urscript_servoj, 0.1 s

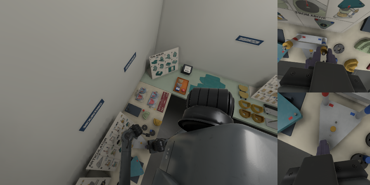R joints -30 22 -53 91 22 -30 2, 108 -62 42, 34 23 -91, 57 -82 0, 0. L joints 16 -4 -66 70 -55 -74 119, 233 -120 122, 0 -1 -100, -1 -100 1, 21. Torso joints 743. Base. Camera 188 -59 1018, 21 -43 -88, -90 -43 0
servoj([-0.5286, 0.3798, -0.9246, 1.5937, 0.3925, -0.5313, 0.0375]) # right
rq_move(255) # right
servoj([0.2753, -0.0779, -1.1585, 1.2268, -0.9531, -1.2894, 2.0718]) # left
rq_move(199) # left
set_torso([0.743])
set_base([0.000, 0.000, 0.0000])

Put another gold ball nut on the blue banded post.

servoj([-0.5251, 0.3761, -0.9243, 1.5833, 0.3866, -0.5271, 0.0409]) # right
rq_move(254) # right
servoj([0.2782, -0.0771, -1.1645, 1.2219, -0.9454, -1.2828, 2.0687]) # left
rq_move(255) # left
set_base([0.000, 0.000, 0.0003])
